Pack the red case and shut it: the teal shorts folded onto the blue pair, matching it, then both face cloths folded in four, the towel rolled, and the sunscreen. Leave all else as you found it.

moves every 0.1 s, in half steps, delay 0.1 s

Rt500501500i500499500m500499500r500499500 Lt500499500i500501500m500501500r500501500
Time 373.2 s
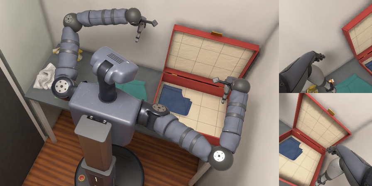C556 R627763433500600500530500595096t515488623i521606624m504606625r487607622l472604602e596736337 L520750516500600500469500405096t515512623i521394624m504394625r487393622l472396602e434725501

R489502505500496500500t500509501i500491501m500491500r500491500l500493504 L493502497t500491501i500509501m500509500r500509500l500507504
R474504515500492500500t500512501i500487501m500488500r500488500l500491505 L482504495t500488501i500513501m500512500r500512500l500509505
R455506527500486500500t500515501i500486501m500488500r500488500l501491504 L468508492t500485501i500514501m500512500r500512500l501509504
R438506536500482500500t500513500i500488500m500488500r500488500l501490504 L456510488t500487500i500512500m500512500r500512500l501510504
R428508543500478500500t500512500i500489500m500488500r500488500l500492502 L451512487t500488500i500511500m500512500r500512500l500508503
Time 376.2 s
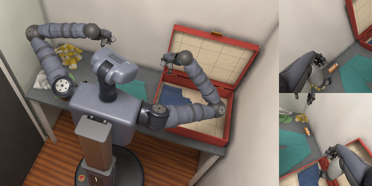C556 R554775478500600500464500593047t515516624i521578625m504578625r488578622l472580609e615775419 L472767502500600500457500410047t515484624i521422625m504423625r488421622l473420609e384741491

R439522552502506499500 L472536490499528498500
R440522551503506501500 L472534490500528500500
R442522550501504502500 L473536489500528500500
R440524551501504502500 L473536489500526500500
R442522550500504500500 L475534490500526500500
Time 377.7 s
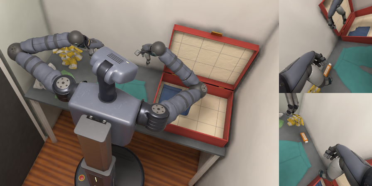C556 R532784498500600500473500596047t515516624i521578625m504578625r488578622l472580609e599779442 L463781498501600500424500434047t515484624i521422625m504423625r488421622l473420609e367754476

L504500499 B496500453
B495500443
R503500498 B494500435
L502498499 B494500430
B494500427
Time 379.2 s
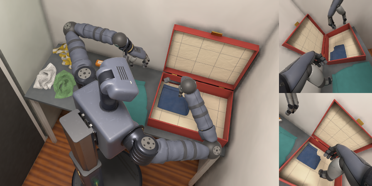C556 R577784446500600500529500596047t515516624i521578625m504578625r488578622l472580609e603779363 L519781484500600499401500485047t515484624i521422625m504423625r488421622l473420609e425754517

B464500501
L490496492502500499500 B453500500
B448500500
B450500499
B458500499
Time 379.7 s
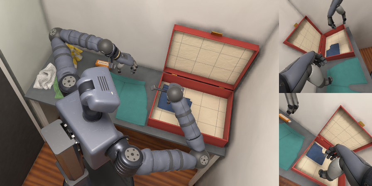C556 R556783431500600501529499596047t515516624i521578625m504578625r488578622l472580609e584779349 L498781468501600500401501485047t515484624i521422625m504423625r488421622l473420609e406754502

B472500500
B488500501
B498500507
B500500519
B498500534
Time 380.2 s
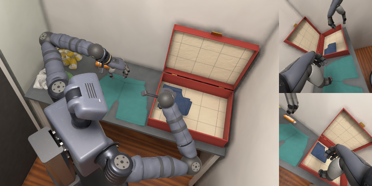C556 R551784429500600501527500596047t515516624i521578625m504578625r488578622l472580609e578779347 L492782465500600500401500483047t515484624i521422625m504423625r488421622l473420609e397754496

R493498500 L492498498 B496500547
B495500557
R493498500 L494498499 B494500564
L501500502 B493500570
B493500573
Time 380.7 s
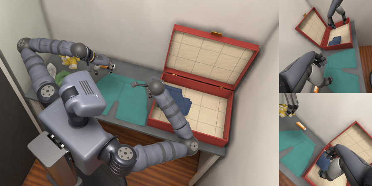C556 R531784447500600500505500600047t515516624i521578625m504578625r488578622l472580609e577779373 L466781469500600500408500462047t515484624i521422625m504423625r488421622l473420609e368754480

R500500500 B494500574
B494500573
B494500568
B494500561
B495500551
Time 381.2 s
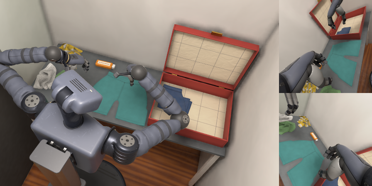C556 R504784463500600500479500598047t515516624i521578625m504578625r488578622l472580609e568779404 L436781467501600500421500439047t515484624i521422625m504423625r488421622l473420609e338754452

B497500540
B498500527
R504500499 B499500514
L506500501
L504500499
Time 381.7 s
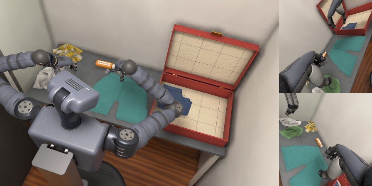C556 R494784467500600500470500595047t515516624i521578625m504578625r488578622l472580609e563779414 L426781465501600500427500432047t515484624i521422625m504423625r488421622l473420609e330754441

hold
R500500500
hold
hold
hold
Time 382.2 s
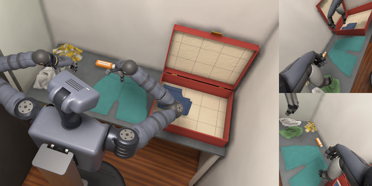C556 R495784467500600500470500595047t515516624i521578625m504578625r488578622l472580609e564779414 L426781465500600500427500432047t515484624i521422625m504423625r488421622l473420609e330754441

hold
R500510500e500510500 L500510500e500510500
R500526500e500526500 L500526500e500526500
R500542500e500540500 L500542500e500540500
R500550500e501548497 L500550500e499546498
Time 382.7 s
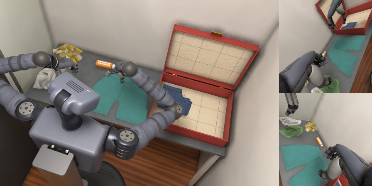C556 R495789467500600500470500595047t515516624i521578625m504578625r488578622l472580609e564784413 L426787465500600500427500432047t515484624i521422625m504423625r488421622l473420609e330759441

R500550500e501546497 L500550500e499544498
R500544500e502542499 L500544500e499542498
R500542500e500542500 L500542500e500542500
R500540500e498542501 L500540500e500542500
R500530500e498536504 L500530500e501538502
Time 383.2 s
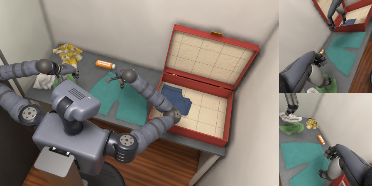C556 R495801467500600500470500595047t515516624i521578625m504578625r488578622l472580609e564794413 L426798465500600500427500432047t515484624i521422625m504423625r488421622l473420609e330769441

R500516500e498520504 L500514500e503524501
hold
R499498498
hold
L500502500
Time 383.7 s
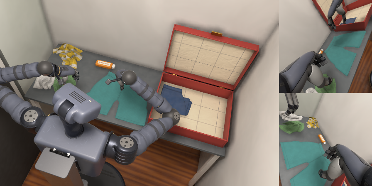C556 R495804467500600500470500595047t515516624i521578625m504578625r488578622l472580609e564799414 L426801465500600500427500432047t515484624i521422625m504423625r488421622l473420609e330774441

R499502503t500502500i500498500m500498500r500497500l500499500 Lt500498500i500502500m500502500r500503500l500503500
R496504519500498500500t500505500i500495500m500495500r500495500l500496500 L503504501500506500500t500495500i500505500m500505500r500505500l500505500
R489506541502494499500r500495500 L509508499500512500500r500505500
R479512566501488497500t500502500i500499500m500499500l500496500 L514516500500522500500t500498500i500501500m500501500
R472518588501484497500t501509499i500496500m500498500 L517524501500530500500t500491499i500504500m500502500
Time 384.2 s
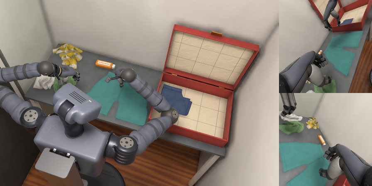C556 R493805475501600500465500594039t515520624i521573625m504573625r488573622l472576609e560799418 L428803465500600500420500439038t515480624i521426625m504427625r488426622l473424609e331775442

R472526595502484499500t500499500i500500501m500499500 L517532501500532500500t500501500i500500501m499500500
R472532592503484498500t500505500i500496500m500497500 L519536500500532500500t500494500i500504500m500503500
R474536584503482498500t499497501i500501500m500501500 L518538498500534500500t500503501i500499500m500500501
R475540579503482498500m500501500 L516542499500534500500m500499500
R477544575503484498500 L513548498500532500500m500499500
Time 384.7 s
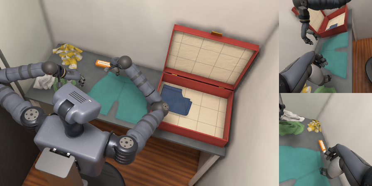C556 R485814499503600502451500587035t515522624i521572625m504572625r488573622l472575609e547800427 L433813465500600500406500467035t515477624i521428625m504428626r488427622l473425609e332779444

R479548569503484498500t500499500 L512550500500532500500
R481550563503482498500 L512554500500534500500
R482554557503482498500 L510556501500532500500
R485556550502484496500 L506558498500532500500
R486558545501484497500 L506558498502532499500
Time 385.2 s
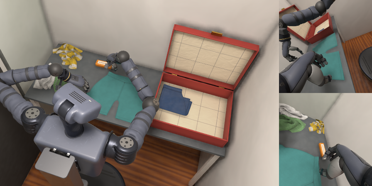C556 R480828516505600503438501578037t515521625i521573625m504573625r488573622l472575609e535801433 L436828465499600500400499498036t515479625i521427625m504427625r488427622l473425609e335785447

R488562539502484499500 L504562499500528500500
R490566535503488501500 L503568498500522500500e507518507
R491574530503490501500 L502576499500518500500e509520506
R492582524502490499500 L503582501500514500500e509526506
R493574519500492500500e467510505 L502572499500510500500
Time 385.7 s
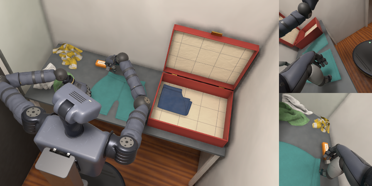C556 R477848525505600505429500570037t515521625i521573625m504573625r488573622l472575609e523805435 L437848464499600500402499518036t515479625i521427625m504427625r488427622l473425609e338791449

R496556512500494500500e479500504 L499556498500508500500
R500530507e489496502 L500530500502506499500
L502510499
hold
hold
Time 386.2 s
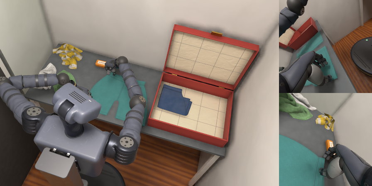C556 R477855527505600505427500568037t515521625i521573625m504573625r488573622l472575609e520805436 L437856464500600500403500522036t515479625i521427625m504427625r488427622l473425609e339794450

R501506497 L498506501
R501512494 L499514503
R500514493e509504496 L499516503
R500514493e512500497 L500516500
R500514493e509502496 L500516500500498500500
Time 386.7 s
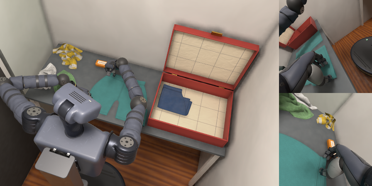C556 R477858526505600505427500568037t515521625i521573625m504573625r488573622l472575609e522806435 L437859465500600500403500522036t515479625i521427625m504427625r488427622l473425609e340795450

R501512494 L499514503
R501506497501498502500 L498508501
L500504500
R500500500500500500500
hold
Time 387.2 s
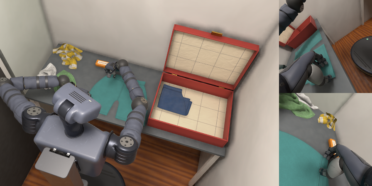C556 R477860525505600505426500568037t515521625i521573625m504573625r488573622l472575609e523807435 L437861465500600500402500521036t515479625i521427625m504427625r488427622l473425609e340796450

hold
R499502498 L499502498
R500504500 L500504500
R500504500 L500506500
R500504500
L500502500
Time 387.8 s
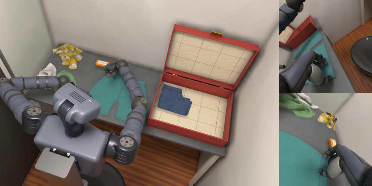C556 R477860525505600505426500568037t515521625i521573625m504573625r488573622l472575609e523807435 L436862465500600500402500521036t515479625i521427625m504427625r488427622l473425609e340796450

R500502500 L500502500
R500504500 L502504499
R500506500
R500506500 L500502500
R500506500 L500502500
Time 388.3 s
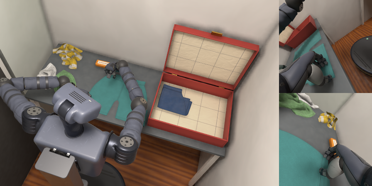C556 R477862525505600505426500568037t515521625i521573625m504573625r488573622l472575609e522808435 L437863465500600500402500522036t515479625i521427625m504427625r488427622l473425609e340797450

R500506500 L500502500
R501506502 L500504500
hold
hold
R500500500
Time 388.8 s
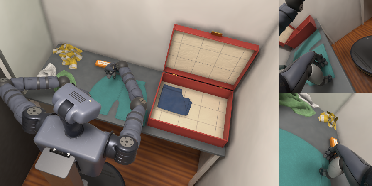C556 R477863525505600505426500568037t515521625i521573625m504573625r488573622l472575609e521808435 L437863465500600500402500521036t515479625i521427625m504428625r488427622l473425609e340797450

hold
Ri500499500
R500502500
R500504500 L500504500
R500506500 Lm500499500
Li500501500
L500506500
R500506500
Li500500501
L498506501498500501500
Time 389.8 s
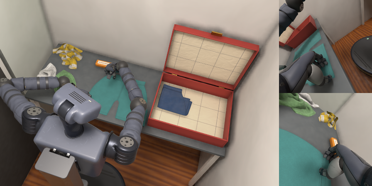C556 R477863525505600506426500568037t515521624i521572625m504573625r488573622l472575609e521808435 L437863465500600500402500521036t515479625i521428625m504428625r488427622l473425609e340797450

R501508502 Li500499500
L498506501m500499501
Ri500501500
hold
R502506499 Li501499500
Lm500498501
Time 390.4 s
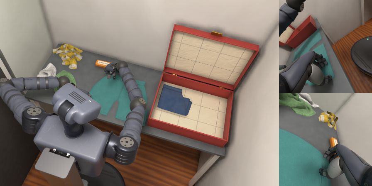C556 R477863525505600506426500568037t515521624i521572625m504573625r488573622l472575609e521808435 L437863465500600500402501521036t515479625i521428625m504428625r488427622l473425609e340797450

hold
Ri501500500
Rm500500501
hold
Rt500504500i500497500m500496500r500495500l500497500 Lt500495499i500503500m500503500r500504500l500504500
Rt500505500i500496500m500494500l500496500 Lt500494499i500504500m500505500r500505500l500505500
R501508502t500505500r500495500l500495500 Lt500495500r500505500l500505500
Rt500506500i500496500m500494500r500495500l500495500 Lt500497500i500504500m500505500r500505500l500505500
Rt500506500i500496501m500494500r500495500l500495500 Lt500497500i500504500m500505500r500505500l500505500
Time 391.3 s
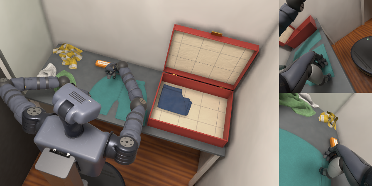C556 R477863525505600506426500568030t515524625i521569625m504567626r488568622l472570610e521808435 L437863465500600500402501521027t515474624i521431625m504432625r488432622l472430609e340797450

Rt500506499i500496500m500494499r500495500l500494500 Lt500496500i500504500m500505500r500505500l500505500
Rt500507499i500495500m500494499r500495500l500494500 L498508501i500504500m500505500r500505500l500505500
R502508499t500507500i500494500m500494500r500495500l500494500 Lt500496500i500504500m500505500r500505500l500505500
Ri500495500m500495500r500494500l501494500 Lt500496500i500504500m500505500r500505500l500505500
Rt500505500i500494500m500495500r500494500l501494500 L496506501t500496500i500504500m500505500r500505500l500505500
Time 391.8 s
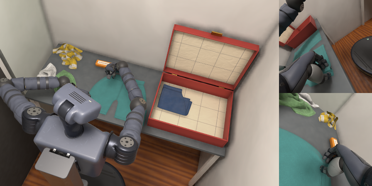C556 R477863525504600506426499568016t515530625i521563626m504559626r488559622l472561610e521808435 L437863465501600500402501521017t515470624i521437625m504438625r488440622l472438609e341797450

Rt500507499i500494499m500494499r500494500l500494500 Lt500496500i500504500m500505500r500505500l500505500
Rt500508499i500494500m500495500r500494500l500494500 Lt500495500i500504500m500505500r500506500l500505500
Rt499507499i500494500m500495500r500494500l500494500 Lt500495500i500505500m500505500r500506500l500505500
Rt499507499i500494500m500495500r500494500l500494499 Lt500494500i500505500m500505500r500506499l500505500
R501508502t499507499i500492499m500494499 Lt500493500i500506500m500506500r500506499l501505500
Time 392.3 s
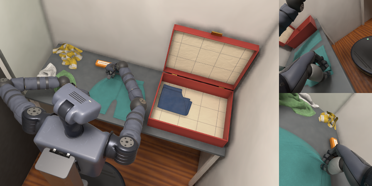C556 R477863525504600506426499568004t515535625i521556626m504552626r487550622l472552610e521808435 L437863465501600500402501521009t515466625i521442626m504443626r487448622l472446609e340797450

Rt500503499 Lt500496499i500507500m500506500l501505500
Rt501516495i499490497m500495498 Lt501489497i500506498m500503499r500501500l500502500
R503508501t503529488i498484493m501492495 Lt502475492i499513495m500507497r500502500l500502500
Rt504538482i497480491m501489494 Lt504464485i499519492m501510495
Lt505462482i498521491m501511495
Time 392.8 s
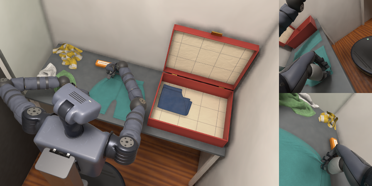C556 R477863525504600506426500568002t515535625i522552626m504551626r487547622l472549609e521808435 L437863465501600500402501521001t515462625i521444626m503446626r487452622l472451609e340797450

Ri497481491 L496506501
Li493516492m501511494
hold
hold
hold
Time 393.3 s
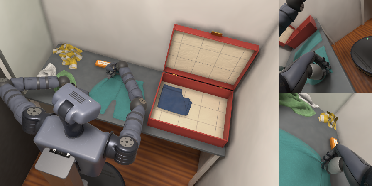C556 R477863525504600505426500568000t515536625i522552626m502551626r487547622l472549609e521808435 L437863465500600500402500521000t514458624i526449625m505445626r487453622l472452609e340797450

hold
L499508498
hold
L499506498
hold
hold
R503510501
hold
R503508501
L498508501
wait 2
R500498500501500497500 L497498499
R498488501504500495500 L497488499
R494478502507500493500 L494480502500502500500t505469484
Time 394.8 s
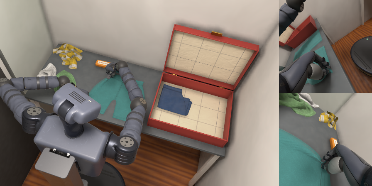C556 R477862525506600507426500568000t515537625i522552626m501551626r487547622l472549609e522808434 L436862465500600500402500521000t514457624i526449625m505445626r487453622l472452609e340796450

R491472501509500492500 L489474502
R484476501509498492500 L482476502
R476484504507496493500 L477484505
R467490508507496493500 L471492510
R462494511507494493500e477484508 L464494511
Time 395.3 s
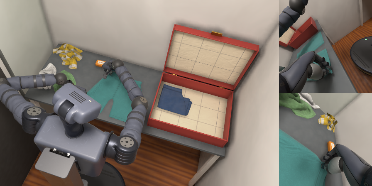C556 R472857527513598514425500566000t515537625i522552626m501551626r487547622l472549609e521806435 L431857466500600500403500522000t514457624i526449625m505445626r487453622l472452609e336793446

R466496510508496494500e479482512 L466496510
R476498507505498497500e484486508 L474498508
R488500503502498499500 L486500504
hold
hold
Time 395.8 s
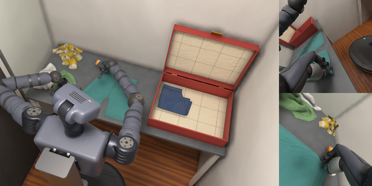C556 R466856528515597518423500564000t515537625i522552626m501551626r487547622l472549609e518803437 L426856468500600500403500522000t514457624i526449625m505445626r487453622l472452609e333792443

hold
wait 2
R504496499 L503486498501500502500
R508492497501498502500 L508472497501500504500
R512486497502496503500e524492496 L516458495502500506500
R517484493502494506500 L521448491503500508500
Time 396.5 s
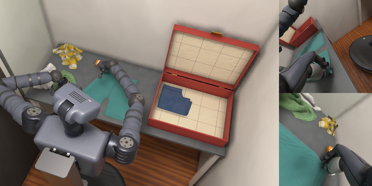C556 R467855528514597519423499563000t515537625i522552626m501551626r487547622l472549609e520802437 L427852468498600500403498522000t514457624i526449625m505445626r487453622l472452609e334791445

R520482494500494507500 L527448490503500508500
R522482493499494506500 L529452490502500506500
R520482494501496504500 L534454490502500506500
R523482495501496504500 L539456486
R523482492501496504500 L545460485501500504500e540486538
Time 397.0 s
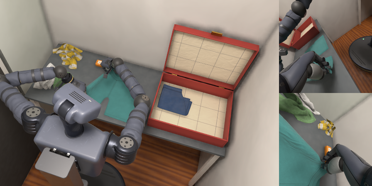C556 R472851527509598520420495560000t515537625i522552626m501551627r487547622l472549609e527802435 L433840466492600502403492522000t514457624i526449625m505445626r487453622l472452609e339789450

R528482491501496504500 L548464483502500506500
R528486491501496504500 L551470483
R528488491499496503500 L553476482502500503500
R528492491499496503500 L553480482501500504500
R528492491501496504500 L554484481501500504500
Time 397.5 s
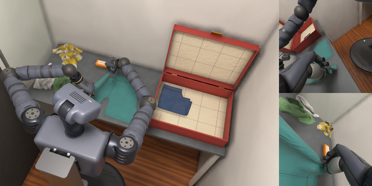C556 R479846524504598521418491556000t515537625i522552626m501551627r487547622l472549609e536803432 L448830461487599504403487522000t514457624i526449625m505445626r487453622l472452609e354786463

R531496489501496504500 L556488483502500503500
R531496489501496504500 L557490481502500503500
R532496491499496503500 L559492480502500503500
R531496492499496503500 L557496481501500504500e567486525
R529500490501496504500 L556500480501500504500
